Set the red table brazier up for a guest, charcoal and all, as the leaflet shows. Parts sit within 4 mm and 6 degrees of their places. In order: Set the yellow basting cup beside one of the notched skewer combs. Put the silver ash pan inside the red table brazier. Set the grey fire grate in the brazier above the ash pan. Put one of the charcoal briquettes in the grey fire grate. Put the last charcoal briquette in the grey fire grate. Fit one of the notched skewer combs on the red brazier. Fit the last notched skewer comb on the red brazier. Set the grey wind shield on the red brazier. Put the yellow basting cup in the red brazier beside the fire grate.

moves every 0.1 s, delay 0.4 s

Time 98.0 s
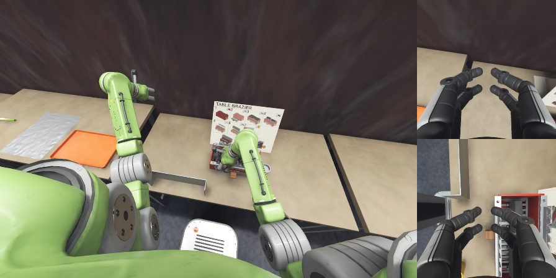C555 R509665326466594508518498598016t519484647i518516646m482516646r482484647e547615245 L421618404503572570600500495014t519515646i518485647m482485647r482515646e440605293

R455513492501499508500
R456517493500499507500
R458519494501500507500
R462518495501500506500
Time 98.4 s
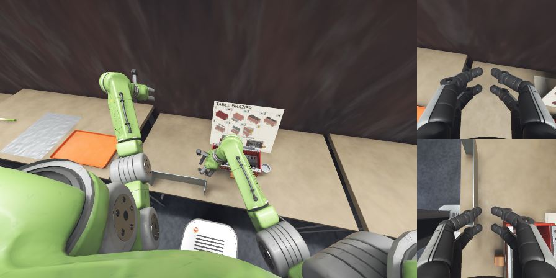C555 R489664322455589509518499598016t519484647i518516646m482516646r482484647e545617245 L421618404503572570600500495014t519515646i518485647m482485647r482515646e440605293

R470515496501500505500
R479509497
R489505498501500502500
hold
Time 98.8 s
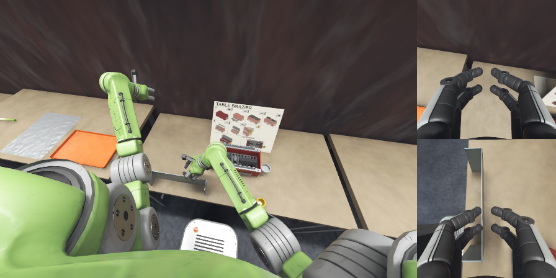C555 R470671319447584509517500599016t519484647i518516646m482516646r482484647e542621247 L421618404503572570600500495014t519515646i518485647m482485647r482515646e440605293

R501500499500500501500
hold
hold
R499504499
